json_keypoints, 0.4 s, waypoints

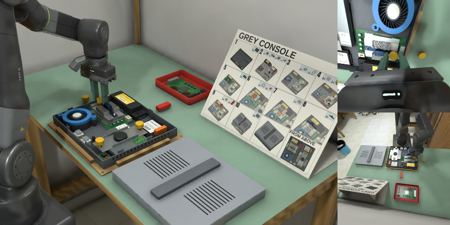R 451 101 56, 0 0 -100, -14 99 0, 29. Base. Camera -286 -892 734, 63 58 -52, 68 -73 0
{"arm": {"points": [451.4, 100.6, 175.6, 454.9, 76.4, 55.6, 448.0, 124.8, 55.6]}, "base": [0.0, 0.0, 0.000]}

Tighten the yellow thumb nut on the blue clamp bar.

{"arm": {"points": [451.2, 100.5, 176.1, 452.5, 90.5, 56.1, 449.8, 110.3, 56.1]}, "base": [-0.1, -0.1, 0.000]}
